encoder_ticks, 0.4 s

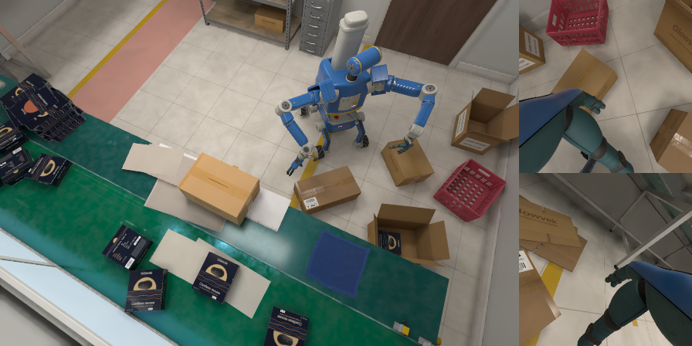R joints 57 98 -77 112 -125 73 -72, 487 -521 344, 0 0 -100, 38 -92 0, 96, tips 15 -12 123, 21 104 125, 4 106 125. L joints 88 67 -80 95 104 -85 123, 570 180 456, -14 -63 -76, -16 -75 64, 96, tips 16 12 123, 21 -106 124, 4 -106 125. Torso joints 25. Base. Camera 1274 -905 2130, -42 6 -90, 24 97 -5
2694,3168,1177,3318,625,2875,1230,96,15,-12,123,21,104,125,4,106,125,3045,2813,1143,3133,3230,1084,3449,96,16,12,123,21,-106,124,4,-106,125,25,0,0,2048

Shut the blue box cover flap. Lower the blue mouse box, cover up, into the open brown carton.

done
